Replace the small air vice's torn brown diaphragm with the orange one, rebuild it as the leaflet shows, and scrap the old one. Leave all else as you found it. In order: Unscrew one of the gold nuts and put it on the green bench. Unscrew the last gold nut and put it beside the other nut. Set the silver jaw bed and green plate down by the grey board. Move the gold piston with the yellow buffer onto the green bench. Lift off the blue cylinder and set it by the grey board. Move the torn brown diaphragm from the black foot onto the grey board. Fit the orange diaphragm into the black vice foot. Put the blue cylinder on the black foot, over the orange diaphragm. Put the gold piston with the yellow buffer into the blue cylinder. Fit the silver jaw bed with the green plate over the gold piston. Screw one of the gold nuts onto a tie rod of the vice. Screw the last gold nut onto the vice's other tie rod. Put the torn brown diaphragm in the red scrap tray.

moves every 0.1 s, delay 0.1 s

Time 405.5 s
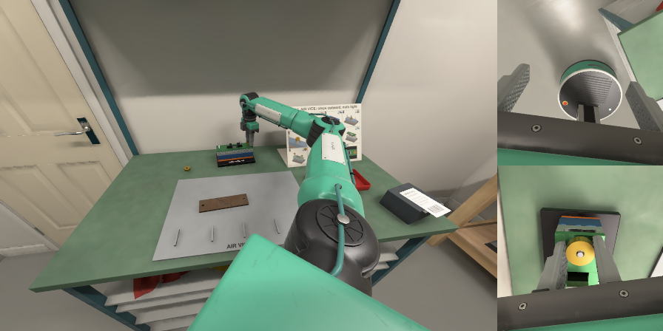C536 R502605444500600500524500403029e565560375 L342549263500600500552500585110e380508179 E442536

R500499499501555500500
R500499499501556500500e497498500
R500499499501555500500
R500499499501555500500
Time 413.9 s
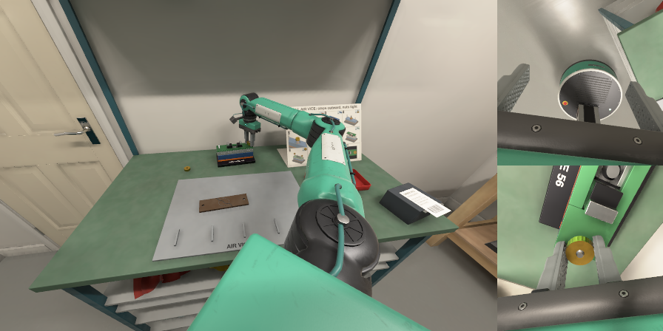C536 R502606444500600500447500585029e565560375 L342549263500600500552500585110e380508179 E442536

R500499499500555500500
R500499499500555500500
R500499499500556500500e497497501 Le501501503
R500499499500552500500
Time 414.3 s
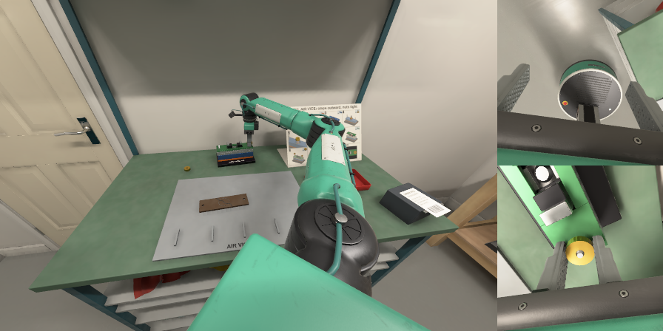C536 R502605444500600500527500596029e565559375 L342549263500600500552500585110e380507179 E442536

R500499499500532499500
R500499499500511499500
hold
hold
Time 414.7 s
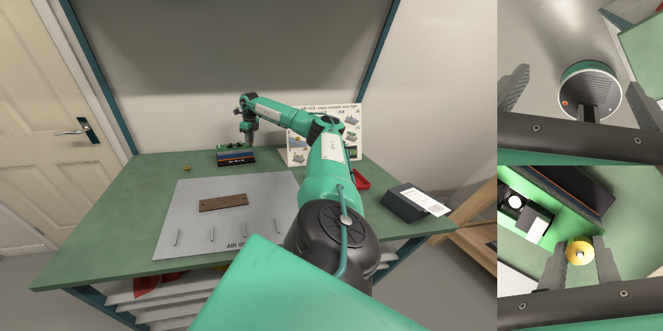C536 R502605444500600500554500584029e565559375 L342548263500600500552500585110e380507179 E442536

R500499499501499500510
R500499499501499500508
R501499499500500500500
R501498498
R501498498500496500500
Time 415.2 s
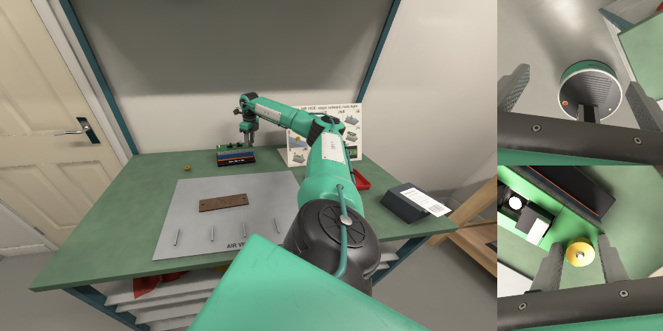C536 R502605444500600500553500585039e565559375 L342548263500600500552500585110e380507179 E442536

R501498498500477500500
R500499499500457500500
R500499499500449500500
R500498499500447500500
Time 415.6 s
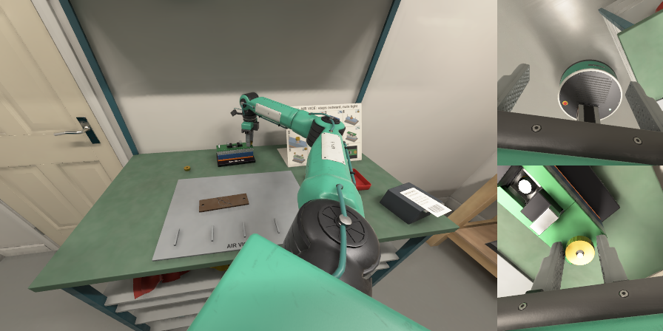C536 R502605444500600500513500599037e565559375 L342548263500600500552500585110e380507179 E442536

R500498498500446501500
R500498498500446501500
R501498499500446500500
R501499499500447500500e496497501
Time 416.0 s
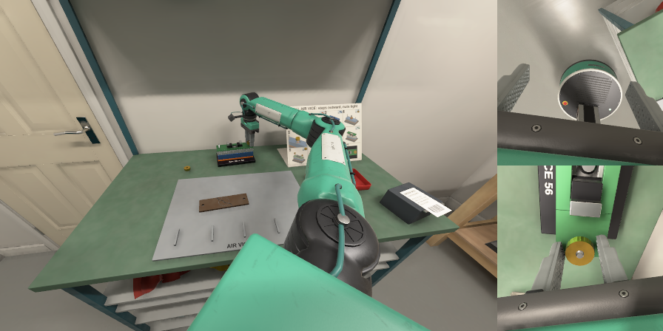C536 R502605444500600500437500577037e565559375 L342548263500600500552500585110e380507179 E442536

R500499498500447500500 Le498504503
R500498498500447500500
R501498499500446500500
R500498499500447500500e496498501
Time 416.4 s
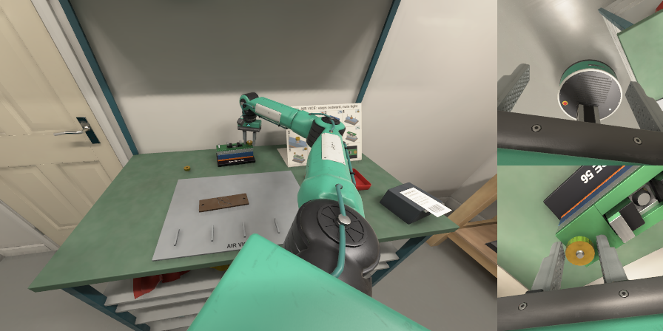C536 R502605444500600500400500508037e565559375 L342548263501600500552500585110e380508179 E442536

R500499498500446500500
R500498498500446501500
R501498499499447500500
R501499499500447500500
